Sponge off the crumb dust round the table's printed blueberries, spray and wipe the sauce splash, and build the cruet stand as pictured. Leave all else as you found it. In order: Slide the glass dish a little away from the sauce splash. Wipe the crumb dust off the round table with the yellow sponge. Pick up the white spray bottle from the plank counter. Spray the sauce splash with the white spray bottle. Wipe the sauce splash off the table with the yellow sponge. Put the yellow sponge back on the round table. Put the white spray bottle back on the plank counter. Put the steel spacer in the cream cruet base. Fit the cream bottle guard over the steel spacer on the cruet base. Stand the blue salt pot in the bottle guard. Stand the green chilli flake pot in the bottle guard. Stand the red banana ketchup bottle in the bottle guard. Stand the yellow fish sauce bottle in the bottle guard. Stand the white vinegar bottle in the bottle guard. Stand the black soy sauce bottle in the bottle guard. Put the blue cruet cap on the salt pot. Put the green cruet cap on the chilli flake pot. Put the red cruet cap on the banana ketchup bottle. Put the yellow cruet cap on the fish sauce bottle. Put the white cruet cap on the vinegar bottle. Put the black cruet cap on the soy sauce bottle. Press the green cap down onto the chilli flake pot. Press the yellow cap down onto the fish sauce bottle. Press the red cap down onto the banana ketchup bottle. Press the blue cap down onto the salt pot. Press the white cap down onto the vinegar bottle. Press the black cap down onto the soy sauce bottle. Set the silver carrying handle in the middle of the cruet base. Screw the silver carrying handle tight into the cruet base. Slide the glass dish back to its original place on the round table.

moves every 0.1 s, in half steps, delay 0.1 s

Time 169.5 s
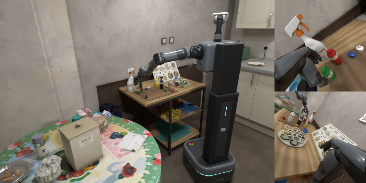C521 R667654812469595501405469504096t517487622i529606623m506607625r482607621e721597729 L491664711500600500568500426058t517491624i527416625m506416625r487460566e539576618

L501546498t500495500m500505500
L500540500t500496500i500505500m500506500
L500522500t500496500i500505500m500506500
Lt500496500i500505500m500506500
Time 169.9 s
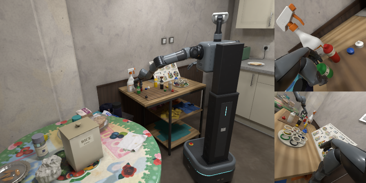C521 R667654812470595501405469504096t517487622i529606623m506607625r482607621e721597729 L491673711500600500567500426044t517484624i526424625m506424625r487460566e540583619

L501500498t499496500i499506500m500506500
Lt499496500i499506500m500506500
Lt500496500i499506500m500506500
Lt500501500i500503500m500501500
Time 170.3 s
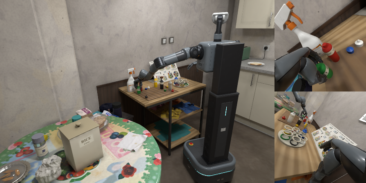C521 R667654812469595501405469504096t517487622i529606623m506607625r482607621e721597729 L492673711500600500567500426035t517482624i526430625m506431625r487460566e540583619

Lt501494499i500503499m500503499
Lt501487498i500505499m500505498r500500497
Lt501482496i499507498m500507497
Lr500500497
Lt501483497i499509498m500509497r500500497
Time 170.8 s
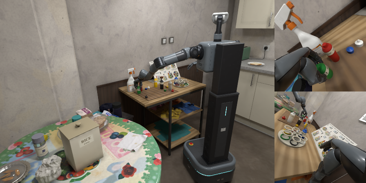C521 R667654812469595501405469504096t517487622i529606623m506607625r482607621e721597729 L492673711500600500567500426032t516479623i526430625m506431625r487460563e540583619

Lr500500497e507520492
L499498502r500500497e515544486
Le523560483
Lr500499497e527562485
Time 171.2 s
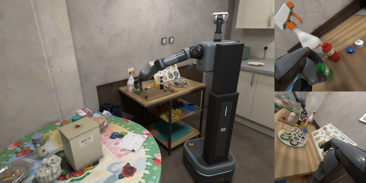C521 R667654812469595501405469504096t517487622i529606623m506607625r482607621e721597729 L491673711500600500567500426032t516480624i526431625m506431625r487460560e543591617

Le531564490
L500498500e534568497
Lr500499499e538568501
L500498500499500502500e542568508
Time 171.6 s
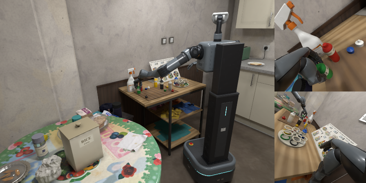C521 R667654812469595501405469504096t517487622i529606623m506607625r482607621e721597729 L491673711501600500567500426032t516480624i526431625m506431625r487459558e550605616

L500498500e542564515
L501476498r500499499e527538509
L501444498
L500412500
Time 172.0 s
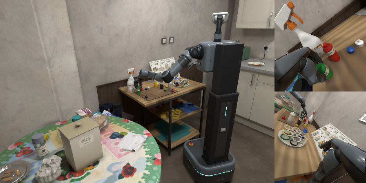C521 R667654812470595501405470505096t517487622i529606623m506607625r482607621e721597729 L491669711500600500567500426032t516480624i526431625m506431625r486458557e555613617

L503396499
L518396506
L537404512500504500500
L563432523500508500500
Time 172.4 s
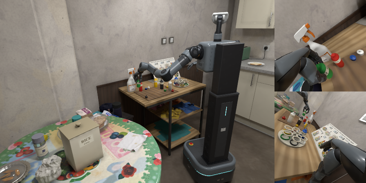C521 R666654812470595501405469504096t517487622i529606623m506607625r482607621e721597729 L495646712500600500567501426032t516480624i526431625m506431625r486457556e552607614

L589466530498512499500
L602490536499516497500
L604498537501516498500
L606500536500514500500
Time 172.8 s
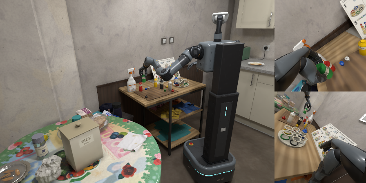C521 R667654812469595501405469504096t517487622i529606623m506607625r482607621e721597729 L512642718500600500560500420032t516480624i526431625m506431625r486457556e553609613

L606500536500514500500e501508510
L606500536501516498500
L604500537501516498500
L604500537500514500500
